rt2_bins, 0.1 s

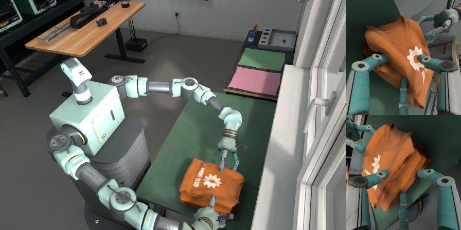R 663 -126 73, -3 76 -64, 3 -64 -76, 69, tips 0 -43 147, 37 22 147, -37 22 146. L 650 61 93, 4 -80 -60, 3 -60 80, 70, tips 0 43 147, 37 -22 146, -37 -21 146. Base. Camera 796 -624 1094, -35 64 -68, 91 40 -9

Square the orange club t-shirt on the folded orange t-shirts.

0 128 128 128 128 128 128 130 128 128 128 128 128 128 128 128 128 128 130 129 128 128 128 122 128 128 128 128 128 128 128 128 128 128 128 128
